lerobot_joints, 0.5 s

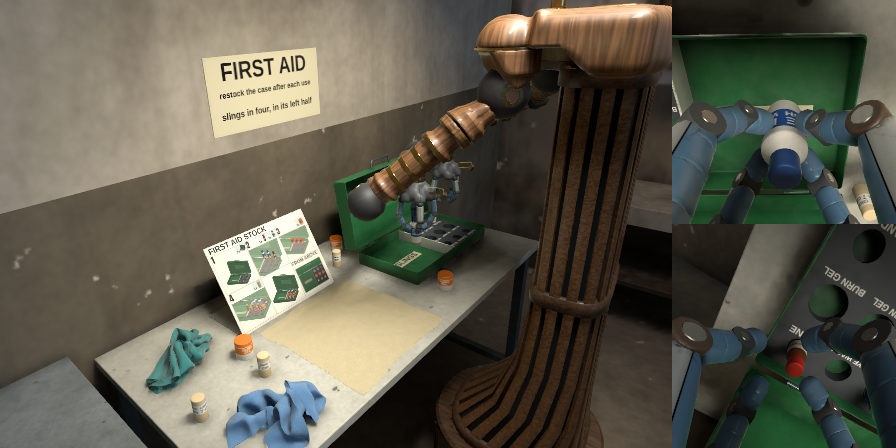R joints 76 75 -120 121 53 -79 -13, 499 -397 956, 5 -14 -99, 38 92 -11, 50, tips 0 -34 179, 35 0 179, 0 35 178, -34 0 178. L joints 38 52 -105 123 50 -99 36, 432 8 979, 0 0 -100, -62 79 0, 33, tips 0 27 179, 26 1 178, 0 -26 178, -27 1 178. Torso joints 529. Base. Camera -279 1429 1678, 56 -73 -40, -81 -59 -5
{"right_j1.pos": 76.2, "right_j2.pos": 75.2, "right_j3.pos": -119.8, "right_j4.pos": 121.2, "right_j5.pos": 53.3, "right_j6.pos": -78.5, "right_j7.pos": -13.0, "right_grip.pos": 25, "right_thumb_x.pos": 0.0, "right_thumb_y.pos": -34.5, "right_thumb_z.pos": 178.6, "right_index_x.pos": 34.6, "right_index_y.pos": -0.3, "right_index_z.pos": 178.8, "right_middle_x.pos": 0.1, "right_middle_y.pos": 34.6, "right_middle_z.pos": 178.3, "right_ring_x.pos": -34.4, "right_ring_y.pos": -0.3, "right_ring_z.pos": 178.5, "left_j1.pos": 37.7, "left_j2.pos": 51.9, "left_j3.pos": -105.4, "left_j4.pos": 123.2, "left_j5.pos": 50.2, "left_j6.pos": -99.2, "left_j7.pos": 35.5, "left_grip.pos": 17, "left_thumb_x.pos": 0.0, "left_thumb_y.pos": 26.7, "left_thumb_z.pos": 178.6, "left_index_x.pos": 26.3, "left_index_y.pos": 0.9, "left_index_z.pos": 178.4, "left_middle_x.pos": -0.1, "left_middle_y.pos": -26.2, "left_middle_z.pos": 178.3, "left_ring_x.pos": -26.9, "left_ring_y.pos": 0.8, "left_ring_z.pos": 178.1, "t1.pos": 529.1, "forward.pos": 0.0, "left.pos": 0.0, "turn_left.pos": 0.0}

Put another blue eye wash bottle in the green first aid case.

{"right_j1.pos": 87.9, "right_j2.pos": 78.9, "right_j3.pos": -121.7, "right_j4.pos": 128.7, "right_j5.pos": 54.8, "right_j6.pos": -77.0, "right_j7.pos": -11.3, "right_grip.pos": 25, "right_thumb_x.pos": 0.0, "right_thumb_y.pos": -34.6, "right_thumb_z.pos": 178.6, "right_index_x.pos": 34.7, "right_index_y.pos": -0.3, "right_index_z.pos": 178.7, "right_middle_x.pos": 0.1, "right_middle_y.pos": 34.8, "right_middle_z.pos": 178.2, "right_ring_x.pos": -34.5, "right_ring_y.pos": -0.3, "right_ring_z.pos": 178.4, "left_j1.pos": 37.7, "left_j2.pos": 52.0, "left_j3.pos": -105.4, "left_j4.pos": 123.1, "left_j5.pos": 50.2, "left_j6.pos": -99.1, "left_j7.pos": 35.4, "left_grip.pos": 9, "left_thumb_x.pos": 0.0, "left_thumb_y.pos": 12.2, "left_thumb_z.pos": 171.6, "left_index_x.pos": 5.4, "left_index_y.pos": 4.7, "left_index_z.pos": 167.4, "left_middle_x.pos": 0.2, "left_middle_y.pos": -7.4, "left_middle_z.pos": 169.1, "left_ring_x.pos": -8.8, "left_ring_y.pos": 2.4, "left_ring_z.pos": 169.0, "t1.pos": 529.6, "forward.pos": 0.0, "left.pos": -0.1, "turn_left.pos": 0.0}
